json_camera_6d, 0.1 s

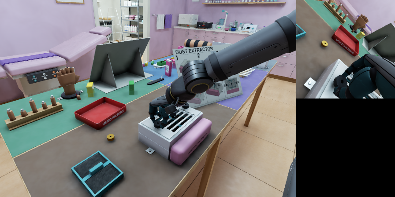R 33 80 540, -2 88 47, -67 -36 65, 13, tips 13 21 104, 13 56 105, 5 37 56. Base. Camera 428, 2 -88 -47
{"arm": {"position": [0.033, 0.080, 0.540], "rotation": [-0.742, 0.308, -0.595, -0.670, -0.361, 0.649], "gripper": 0.013, "thumb": [0.013, 0.021, 0.104], "index": [0.013, 0.056, 0.105], "middle": [0.005, 0.037, 0.056]}, "base": [0.000, 0.000, 0.000]}

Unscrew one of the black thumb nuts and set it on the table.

{"arm": {"position": [0.033, 0.080, 0.540], "rotation": [-0.742, 0.308, -0.595, -0.670, -0.362, 0.648], "gripper": 0.000, "thumb": [0.014, 0.031, 0.102], "index": [0.015, 0.045, 0.102], "middle": [0.005, 0.037, 0.054]}, "base": [0.000, 0.000, 0.000]}
